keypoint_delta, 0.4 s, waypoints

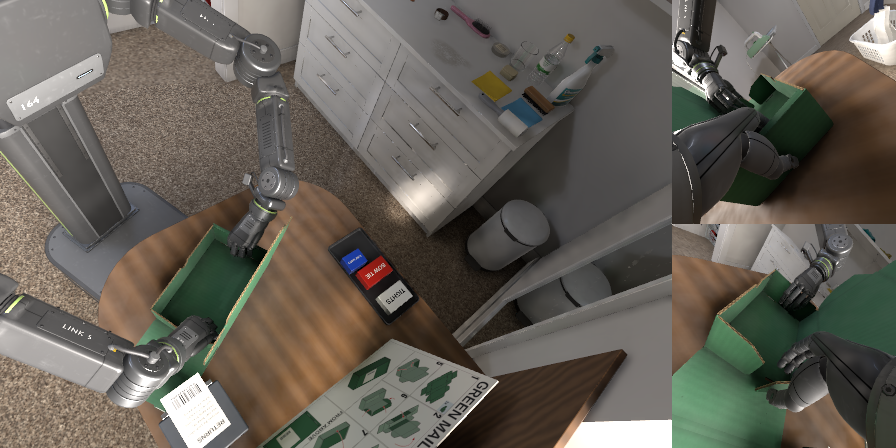R -116 840 168, 2 100 3, 54 -3 84, 31, tips 13 17 104, 18 61 106, 3 61 105, -11 61 102, -23 63 92. L -50 866 393, -7 99 -10, 56 12 82, 3, tips 14 -29 104, 20 -45 105, 4 -43 105, -11 -41 102, -22 -40 91. Base. Camera 888, 19 86 48, 98 -22 0

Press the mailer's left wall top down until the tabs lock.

R501500499505500510493501493t500504501i500492500m500494500r500495500l500496500 L500501501497499495503500502t499467483i497519491m500512493r501504498l500501500 B500500500
